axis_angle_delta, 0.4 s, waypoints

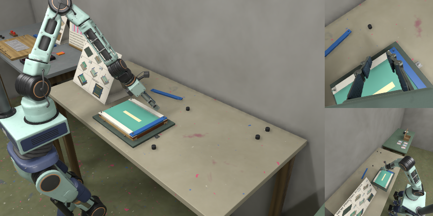R 517 -189 101, 54 -19 -82, -35 -94 0, 50. Base. Camera -310 -1213 879, 56 65 -52, 74 -67 -4

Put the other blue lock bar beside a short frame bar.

position: 10.1 7.0 -0.8; rotation: 0.11 0.17 -0.98 28.3
base: 0.0 0.0 0.0
